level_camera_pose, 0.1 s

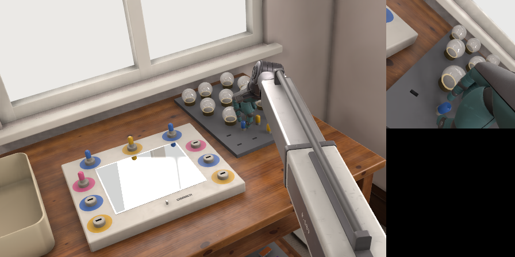R 86 739 1171, 0 100 0, -47 0 88, 11, tips 15 26 122, 15 69 123, 7 36 87, -8 32 78, -18 32 70. Base. Camera 1566, -5 54 84, 100 10 0
R522685543500600500453500588011t500500500i500500500m500500500r500500500l500500500 B500500500

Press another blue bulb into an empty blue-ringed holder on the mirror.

R522686543500600500453500588006t500505500i500498500r500500499
